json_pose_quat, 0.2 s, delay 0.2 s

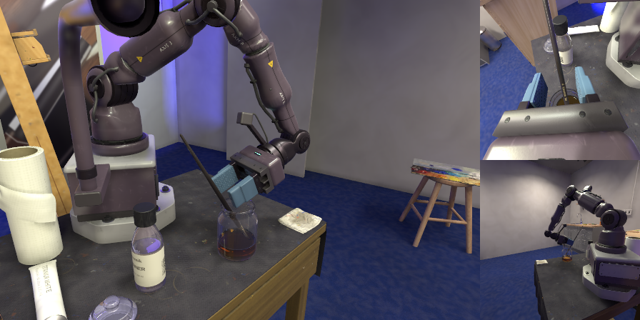R 204 -211 149, -86 -34 -39, -36 93 0, 50. Camera 86 -730 408, 25 90 -35, 97 -25 3
{"arm": {"position": [0.204, -0.211, 0.149], "rotation": [0.545, 0.154, -0.818, 0.102], "gripper": 0.050}}

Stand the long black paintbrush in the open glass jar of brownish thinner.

{"arm": {"position": [0.225, -0.203, 0.165], "gripper": 0.064}}
